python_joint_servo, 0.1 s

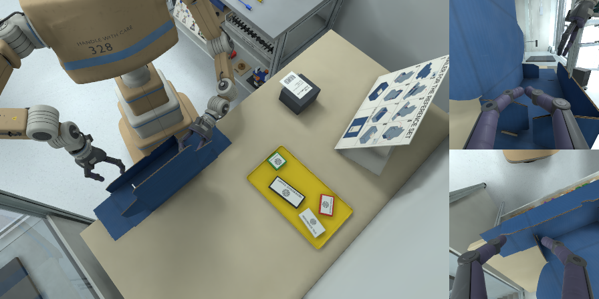R joints 99 40 -99 113 -72 -11 84, 434 -233 917, 30 11 -95, 19 97 17, 60, tips 0 -39 146, 0 38 146. L joints 20 17 -28 80 -37 10 107, 476 19 879, 47 -88 -9, -88 -47 -2, 0, tips 0 9 145, 0 -8 146. Torso joints 491. Base. Camera 873 -12 1860, -33 17 -93, 48 88 -1
right.servo_j([1.722, 0.703, -1.732, 1.966, -1.262, -0.198, 1.458])
right.gripper.move(0.060)
right.move_thumb(0.000, -0.039, 0.146)
right.move_index(0.000, 0.038, 0.146)
left.servo_j([0.354, 0.297, -0.497, 1.395, -0.651, 0.174, 1.867])
left.gripper.move(0.000)
left.move_thumb(0.000, 0.009, 0.145)
left.move_index(0.000, -0.008, 0.146)
torso.move(0.491)
base.move(0.000, 0.000, 0.000)

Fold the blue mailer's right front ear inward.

right.servo_j([1.724, 0.701, -1.732, 1.962, -1.266, -0.191, 1.458])
right.move_index(0.000, 0.038, 0.147)
left.servo_j([0.350, 0.294, -0.499, 1.377, -0.645, 0.184, 1.856])
left.gripper.move(0.001)
left.move_index(0.000, -0.009, 0.146)
